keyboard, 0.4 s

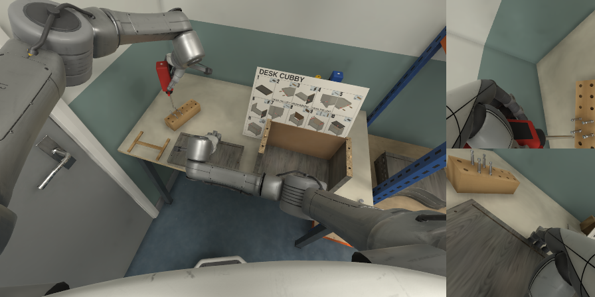R -66 761 477, -1 100 -2, 26 2 96, 104, tips 6 -37 116, 25 137 117, 7 137 118, -12 136 115. L -207 522 656, -50 86 -11, 20 -1 -98, 35, tips 14 -24 134, 24 -74 135, 7 -75 136, -10 -76 131. Base. Head -5 56. Camera 1568, 0 83 56, 100 0 0

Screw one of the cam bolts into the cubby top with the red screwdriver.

L> a19 f24 s3 i2 l6 x15 thumb 0 1 0 index 0 1 -2
